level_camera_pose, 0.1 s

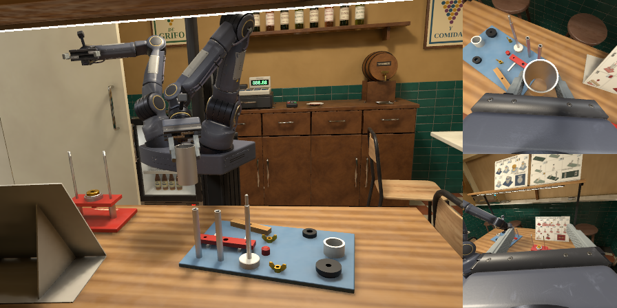R -620 -69 1494, 20 7 -98, -98 3 -20, 110. L -144 246 965, 15 70 -70, -98 0 -21, 57. Base. Camera 491, -1 25 97, 100 5 0
R345483623520507402402503480110 L464562491515570430402500479057 B500500500

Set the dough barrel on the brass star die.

L453561500511570429401500485047
